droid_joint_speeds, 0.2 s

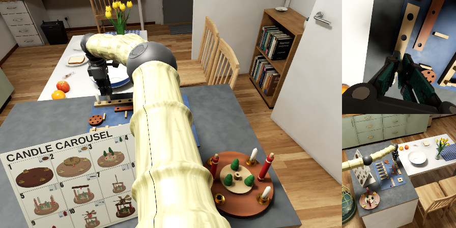R joints 93 1 62 40 114 75 -56, 990 50 95, 0 0 -100, -100 -3 0, 8. Torso joints 742. Base. Camera 158 -214 698, 73 -3 -69, -8 -100 -4

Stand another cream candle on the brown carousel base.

[0.32, 0.26, -0.01, 0.49, 0.06, 0.06, 0.16, 0.94, -0.004, 0.000, 0.000, 0.00]
